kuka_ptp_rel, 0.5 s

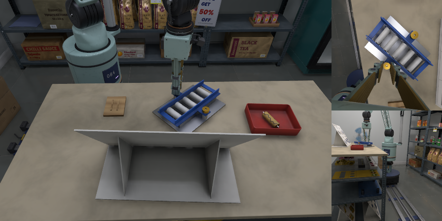R joints 11 26 118 0 36 -32, 652 -126 922, 0 0 -100, 35 -94 0, 26. Torso joints 18. Base. Camera 997 -743 1495, -38 59 -71, 84 55 1

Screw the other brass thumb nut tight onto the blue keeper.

PTP_REL {A1 0.09, A2 0.06, A3 -0.30, A4 0.31, A5 0.56, A6 44.07}
GRIP(17.6)
